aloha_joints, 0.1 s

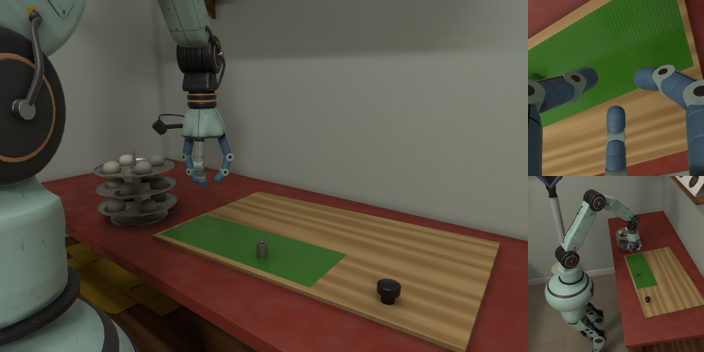R joints -29 31 103 -3 43 -7, 433 239 145, -1 0 -100, 79 61 -1, 36, tips 0 -26 147, 22 13 147, -23 13 146. Torso joints 312. Base. Camera -78 -383 362, 72 64 -26, 66 -75 -1
[-0.498, 0.532, 1.792, -0.059, 0.748, -0.120, 0.25, 0.000, -0.026, 0.147, 0.022, 0.013, 0.147, -0.023, 0.013, 0.146, 0.312, 0.000, 0.000, 0.000]

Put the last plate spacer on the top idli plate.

[-0.409, 0.529, 1.873, -0.064, 0.672, -0.158, 0.26, 0.000, -0.026, 0.147, 0.022, 0.013, 0.146, -0.023, 0.013, 0.147, 0.312, 0.000, 0.000, 0.000]
